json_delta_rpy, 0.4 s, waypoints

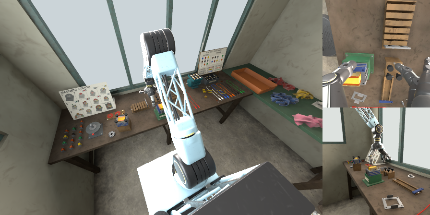R 747 -55 150, -1 -1 -100, 100 -6 -1, 108, tips 0 -68 176, 30 125 157, 0 64 178, -30 125 157. Camera 11 171 925, 59 -27 -76, -42 -91 0

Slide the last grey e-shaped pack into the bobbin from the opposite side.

{"arm": {"position": {"x": 73.4, "y": 30.4, "z": -18.7}, "rotation": {"roll": 0.1, "pitch": -0.4, "yaw": 0.5}, "grip": 0.68, "thumb": {"thumb_x": 0.0, "thumb_y": 0.8, "thumb_z": 0.0}, "index": {"index_x": 0.0, "index_y": 0.0, "index_z": -1.0}, "middle": {"middle_x": 0.0, "middle_y": -1.6, "middle_z": 0.0}, "ring": {"ring_x": 0.0, "ring_y": -0.5, "ring_z": 0.5}}}
